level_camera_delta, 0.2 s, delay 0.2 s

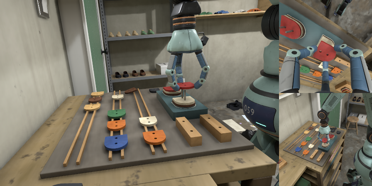R 122 128 507, 0 100 0, 11 0 -99, 51, tips 0 -33 146, 29 17 146, -29 16 146. Base. Camera 229, -2 28 96, 100 7 0

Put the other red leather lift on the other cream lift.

R499510500501500500485t500515495i480489492m519491492 B500500500
